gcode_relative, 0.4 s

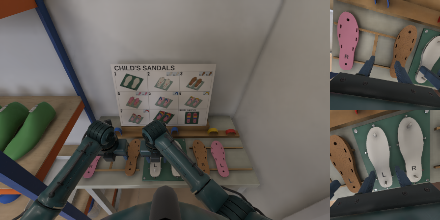R 439 34 37, 10 0 -100, 0 -100 0, 55. L 441 192 55, 18 0 -98, 1 -100 0, 55. Base. Head 0 43. Camera 112 1 625, 73 0 -68, 0 -100 0

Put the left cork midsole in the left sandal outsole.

T1 G91 G1 X-1.7 Y-75.4 Z6.0 A0.1 B-1.8 C0.0 S55.0
T2 G91 G1 X0.1 Y-27.2 Z-1.8 A0.4 B0.5 C0.0 S55.4
